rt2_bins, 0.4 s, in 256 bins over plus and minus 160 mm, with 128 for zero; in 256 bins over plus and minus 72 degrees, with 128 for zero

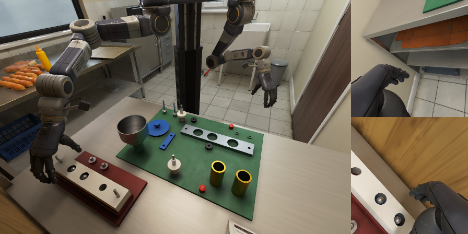R 518 -616 918, 0 0 -100, 89 -46 0, 96, tips 15 -9 124, 21 103 125, 4 104 126, -12 104 121, -28 102 103. L 302 269 833, -9 0 -100, -100 0 9, 96, tips 15 12 123, 21 -106 124, 4 -106 125, -13 -107 122, -28 -104 102. Base. Camera 898 -341 1321, -76 17 -63, 26 96 -6

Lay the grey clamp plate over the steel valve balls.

0 141 168 140 128 128 125 71 128 132 128 128 122 128 128 120 128 128 121 128 129 123 130 128 128 128 128 128 128 0 128 128 128 128 128 128 128 128 128 128 128 128 128 128 128 128 128 128
